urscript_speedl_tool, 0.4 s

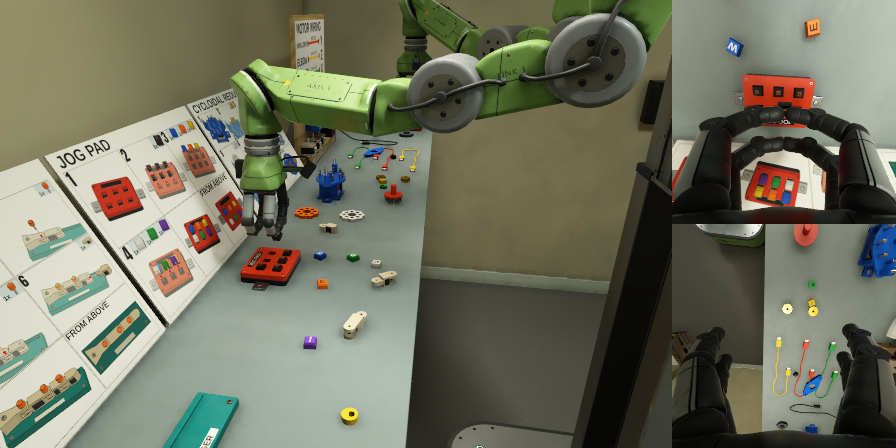R 204 240 1340, 0 100 0, -100 0 8, 126, tips 18 -74 147, 18 74 147, -18 74 147, -18 -74 147. L -126 365 807, 0 100 -1, -16 -1 -99, 0, tips 18 9 131, 18 -8 131, -18 -6 130, -18 6 130. Base. Camera 445, 0 40 92, 100 1 0

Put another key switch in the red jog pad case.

speedl(in_tool([0.001, 0.000, -0.001, 0.00, 0.00, 0.00]), a=5) # right
rq_move(0) # right
set_thumb([0.000, 0.000, 0.000]) # right
set_index([0.000, 0.000, 0.000]) # right
set_middle([0.000, 0.000, 0.000]) # right
set_ring([0.000, 0.000, 0.000]) # right
speedl(in_tool([0.002, -0.018, 0.000, 0.00, 0.01, 0.06]), a=5) # left
rq_move(255) # left
set_thumb([0.000, 0.000, 0.000]) # left
set_index([0.000, 0.000, 0.000]) # left
set_middle([0.000, 0.000, 0.000]) # left
set_ring([0.000, 0.000, 0.000]) # left
set_base([0.000, 0.000, 0.000])
